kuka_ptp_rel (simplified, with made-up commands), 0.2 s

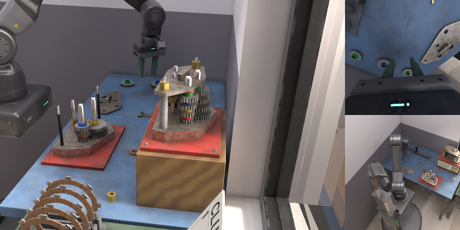R joints -29 42 85 11 55 72, 506 213 92, -11 12 -99, -77 -64 1, 42. Torso joints 472. Base. Camera 748 -1104 566, -10 90 -44, 99 12 3

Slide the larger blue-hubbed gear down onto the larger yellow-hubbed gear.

PTP_REL {A1 -3.30, A2 5.28, A3 -6.24, A4 1.08, A5 1.75, A6 -1.41}
